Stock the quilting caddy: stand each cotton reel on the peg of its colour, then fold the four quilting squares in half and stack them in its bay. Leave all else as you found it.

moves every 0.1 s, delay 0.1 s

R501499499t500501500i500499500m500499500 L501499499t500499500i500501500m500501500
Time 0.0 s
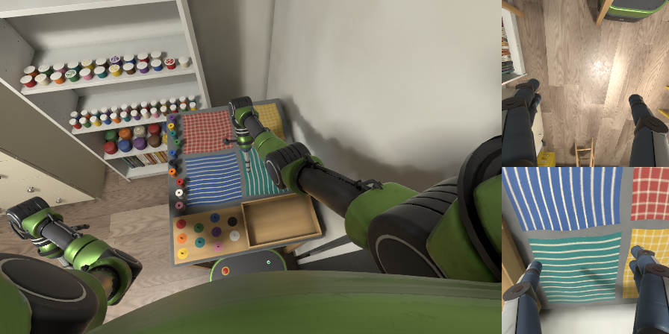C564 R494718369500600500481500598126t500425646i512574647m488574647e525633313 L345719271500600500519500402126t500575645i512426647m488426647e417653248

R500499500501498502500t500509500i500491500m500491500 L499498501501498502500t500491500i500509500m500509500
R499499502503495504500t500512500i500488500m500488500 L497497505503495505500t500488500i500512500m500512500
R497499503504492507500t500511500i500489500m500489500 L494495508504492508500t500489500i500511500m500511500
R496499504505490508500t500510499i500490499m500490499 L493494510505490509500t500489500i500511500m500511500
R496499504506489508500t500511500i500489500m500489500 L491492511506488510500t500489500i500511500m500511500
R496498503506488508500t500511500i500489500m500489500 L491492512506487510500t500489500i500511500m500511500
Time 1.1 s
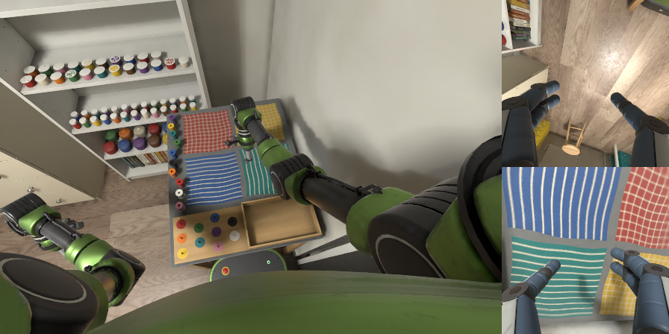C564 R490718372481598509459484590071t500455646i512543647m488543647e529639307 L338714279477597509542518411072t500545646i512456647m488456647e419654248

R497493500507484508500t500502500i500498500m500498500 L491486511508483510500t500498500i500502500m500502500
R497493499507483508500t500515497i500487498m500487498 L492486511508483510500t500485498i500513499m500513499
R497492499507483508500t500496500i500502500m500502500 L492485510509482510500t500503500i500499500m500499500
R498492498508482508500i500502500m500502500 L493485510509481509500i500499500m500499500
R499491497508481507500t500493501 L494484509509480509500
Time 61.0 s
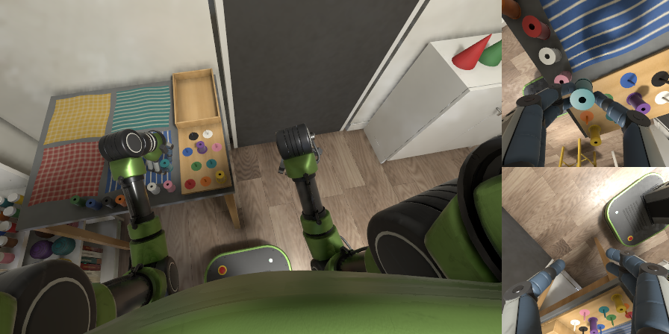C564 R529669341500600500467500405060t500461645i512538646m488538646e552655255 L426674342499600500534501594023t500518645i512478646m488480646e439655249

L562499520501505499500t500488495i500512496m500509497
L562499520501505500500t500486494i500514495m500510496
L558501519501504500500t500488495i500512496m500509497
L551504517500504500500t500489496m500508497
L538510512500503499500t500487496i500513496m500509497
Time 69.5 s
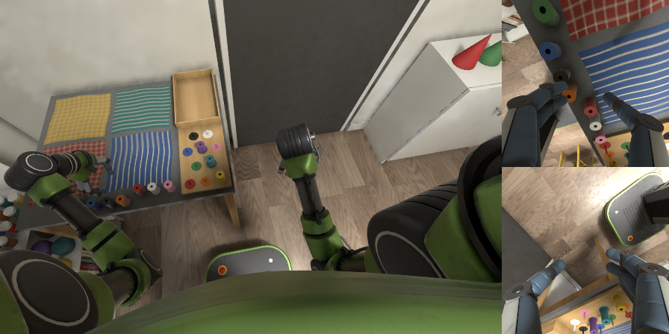C564 R529669341500600500467500405060t500461645i512538646m488538646e552655255 L371675323500600501525499597053t500535646i512465647m488466647e427653252

L437500477499496500500
L439500478500495500500
L445506480
L455512483500498501500
L472518489
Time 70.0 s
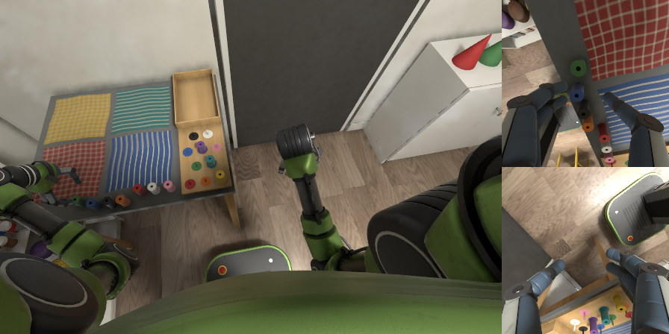C564 R529669341500600500467500405060t500461645i512538646m488538646e552655255 L347677315501600500520500598053t500535646i512465647m488466647e414649255

L486519494
L496514497
hold
L501502499
hold
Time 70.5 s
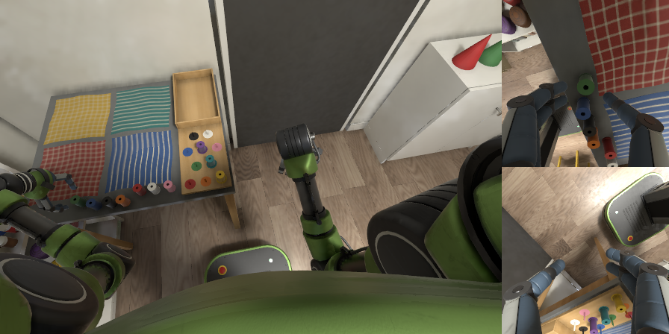C564 R529669341500600500467500405060t500461645i512538646m488538646e552655255 L341683313500600500520500598053t500535646i512465647m488466647e411648255

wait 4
L502499500
hold
hold
hold
L501506500500499500500
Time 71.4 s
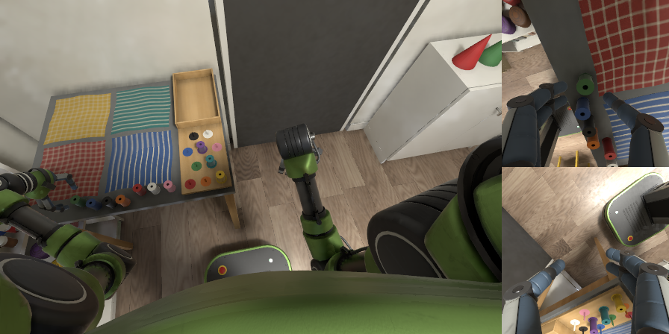C564 R529669341500600500467500405060t500461645i512538646m488538646e552655255 L341683313500600500520500598053t500535646i512465647m488466647e411648255

L502513500
L502519500
L501520499
L501521499
L501520499
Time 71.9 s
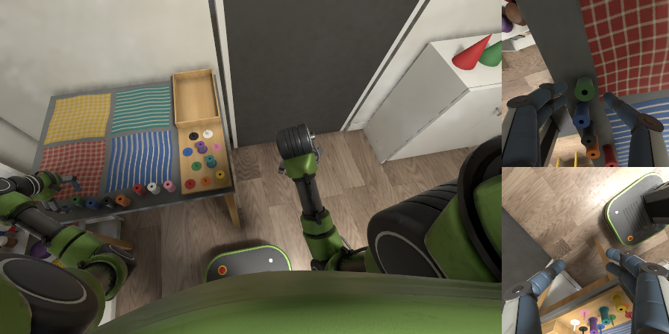C564 R529669341500600500467500405060t500461645i512538646m488538646e552655255 L342689313500600500519500598053t500535646i512465647m488466647e412649255

L501514499
hold
hold
Lt500496500i500505500m500504500
Lt500495500m500505500
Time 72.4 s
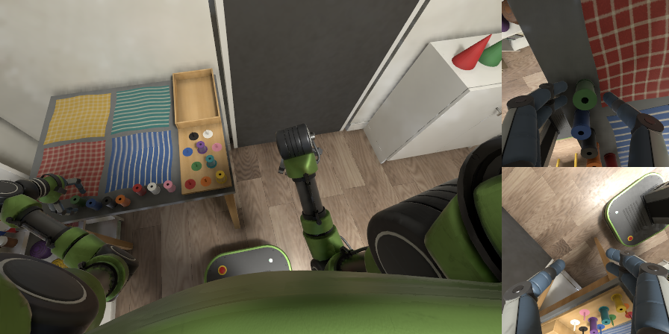C564 R529669341500600500467500405060t500461645i512538646m488538646e552655255 L342694313500600500519500598053t500535646i512465647m488466647e413649254

Lt500495500i500506500m500505500
Lt500495500i500506500m500505500
Lt500495500i500506500m500505500
Lt500495500i500506500m500505500
Lt500495500i500506500m500505500
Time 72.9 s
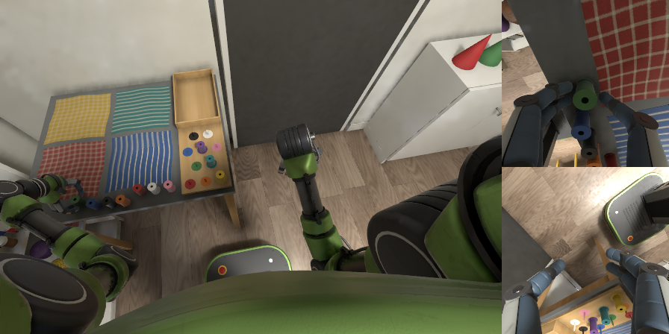C564 R529669341500600500467500405060t500461645i512538646m488538646e552655255 L342694313500600500519500598037t500528646i512474647m488473647e413649254

Lt500495500i500506500m500505500
Lt500495500i500506500m500505500
Lt500495500i500506500m500505500
Lt500500499i500501499m500505500
Lm500505500
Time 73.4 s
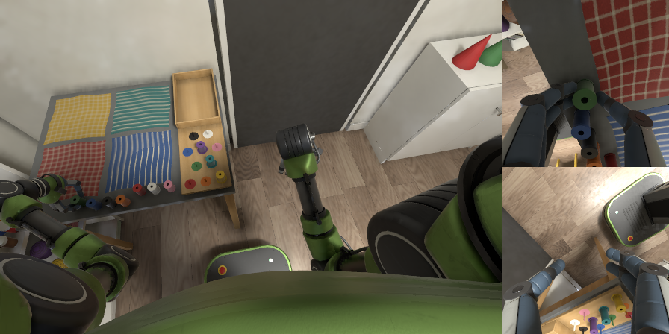C564 R529669341500600500467500405060t500461645i512538646m488538646e552655255 L342693313500600500519500598026t500523646i512480648m488480647e413649254

Lt500494498i500506498m500503499
Lt500486496i500511497m500507497
Lt500483495i500513497m500508497
Lt500485495i500513496m500509496
hold
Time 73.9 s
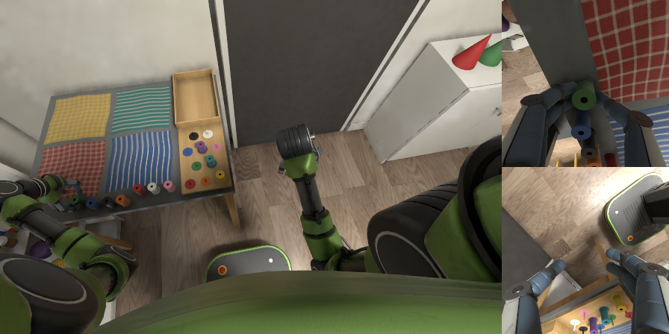C564 R529669341500600500467500405060t500461645i512538646m488538646e552655255 L342694313500600500519500598023t500521645i512480647m488481646e413649254

hold
L501492500m500509497
L501484500
L500470500
L502460500
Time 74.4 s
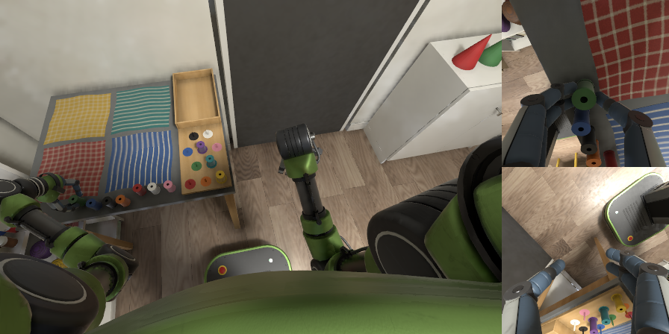C564 R529669341500600500467500405060t500461645i512538646m488538646e552655255 L342690313500600500519500598023t500520645i512480647m488481646e413649254

L510454503
L521455507500501499500
L537467512500502499500
L550481517i500515495m500510497
L559492519500502500500
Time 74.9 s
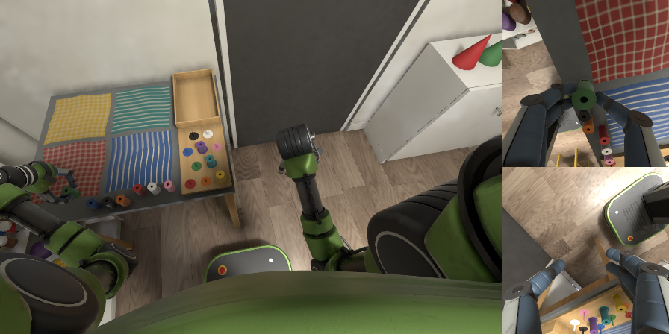C564 R529669341500600500467500405060t500461645i512538646m488538646e553655255 L349675316500600500520500598023t500520645i512480647m488481646e413649256

L563497521500502500500t500487496i500514495m500509497
L563499521500503500500
L563499521
L563500521500503499500
L563500521
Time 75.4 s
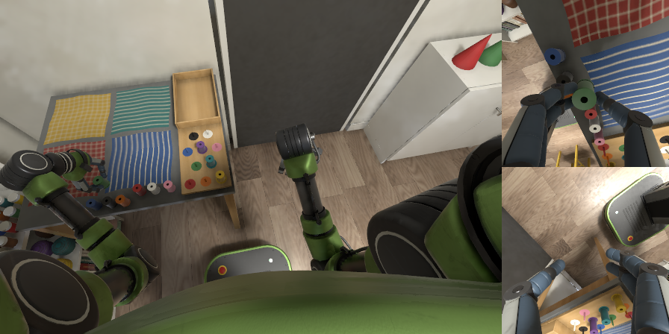C564 R529669341500600500467500405060t500461645i512538646m488538646e552655255 L373674325500600500523500597023t500521645i512480647m488482646e425652253

L563500521500503499500
L563499521
L563499521501503500500
L563499521
L563499521501502500500
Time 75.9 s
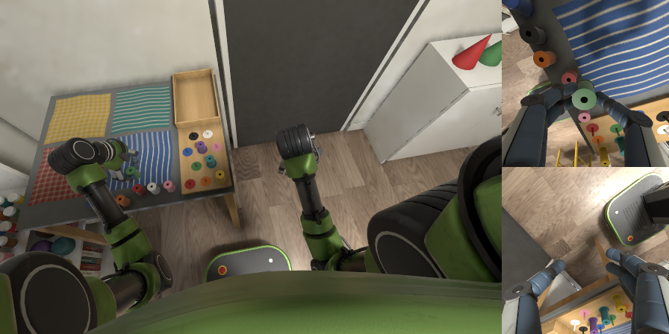C564 R529669341500600500467500405060t500461645i512538646m488538646e552655255 L399674334500600499527501596023t500521645i512480647m488482646e434654250

L563499521500502499500
L563499521500503499500
L562499521t500486495i500515495
L562499521501503500500t500485495m500510497
L561500520
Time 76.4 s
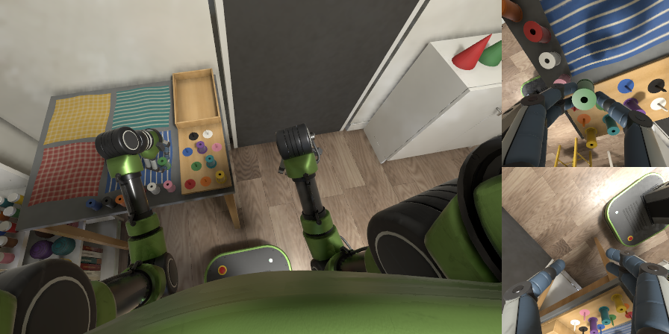C564 R529669341500600500467500405060t500461645i512538646m488538646e552655255 L424674343500600499530501595023t500521645i512480647m488482646e438654250

L557503518501502500500
L549507516500502499500t500487495i500514495m500508497
L533512511
L518516506
L506513501
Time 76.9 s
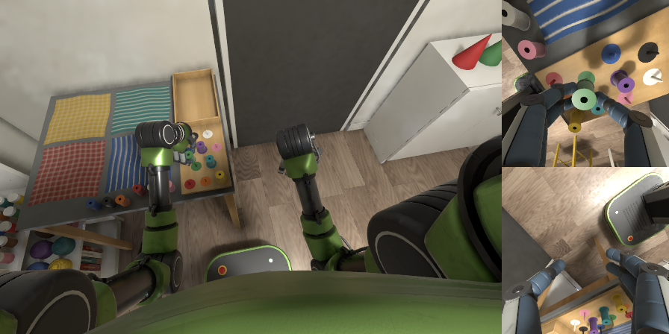C564 R529669341500600500467500405060t500461645i512538646m488538646e552655255 L443677350500600499532501595023t500521645i512480647m488482646e441654254

L502508499501500500500
hold
hold
hold
hold
hold
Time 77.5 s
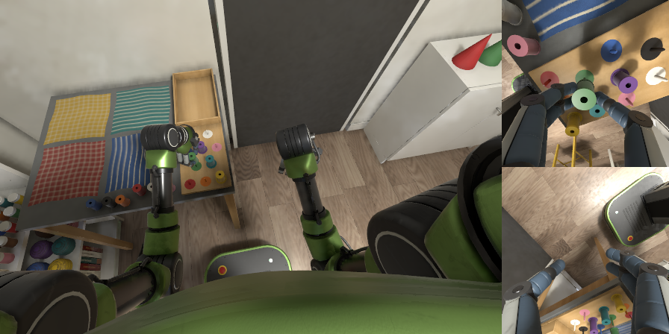C564 R529669341500600500467500405060t500461645i512538646m488538646e552655255 L444680350500600500533500595023t500521645i512480647m488482646e441654253

L499499499
hold
L499500499
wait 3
L500501499
L500502499
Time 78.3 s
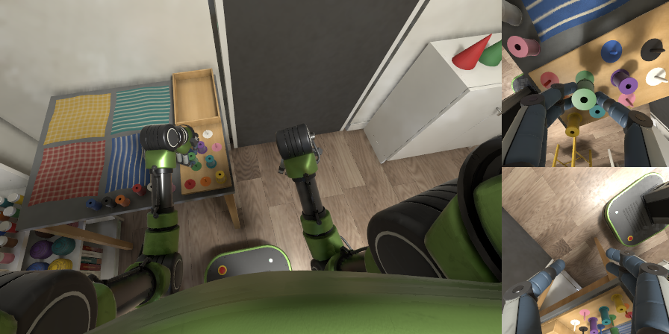C564 R529669341500600500467500405060t500461645i512538646m488538646e552655255 L444680350500600500532500595023t500521645i512480647m488482646e441654253

L501504498
L501505498
L501506498
L500507499
L500507499
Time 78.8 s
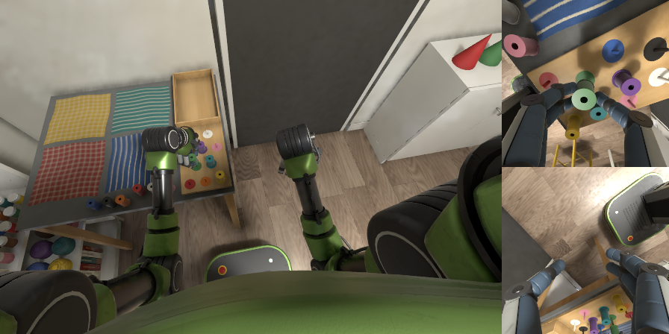C564 R529669341500600500467500405060t500461645i512538646m488538646e552655255 L444682350500600500533500595023t500521645i512480647m488482646e441654252

L500507499
L500507499
L500507499
L500507499
L500507499
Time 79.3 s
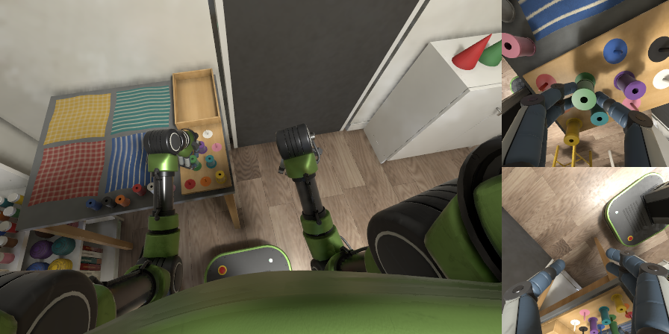C564 R529669341500600500467500405060t500461645i512538646m488538646e552655255 L444685350500600500533500595023t500521645i512480647m488482646e441654251

L500507499
L500507499
L500507499
L500507499
L500507499t500488496m500509497
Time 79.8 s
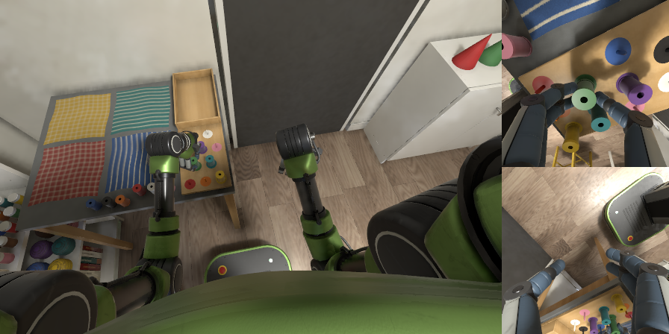C564 R529669341500600500467500405060t500461645i512538646m488538646e552655255 L444688350500600500533500595023t500521645i512480647m488482646e441654250

L500507499
L500507500
L501506500500501500500
L500499499500500500500t500486496i500515495m500510497
Lt500484495i500516495
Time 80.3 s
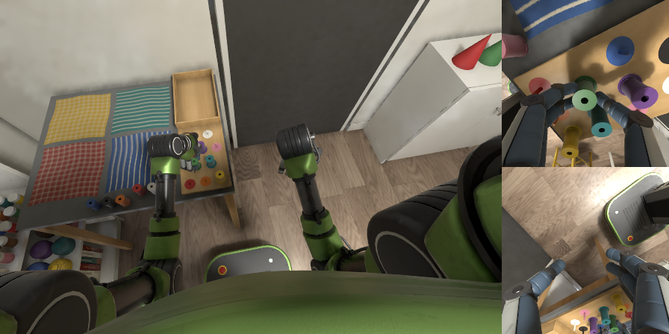C564 R529669341500600500467500405060t500461645i512538646m488538646e552655255 L444690350500600500533500594023t500521645i512481647m488482646e441654250

Lm500510497
hold
Li500516494
hold
Lt500486495i500515495m500509497
L500500500500501500500t500494498i500507498m500504499
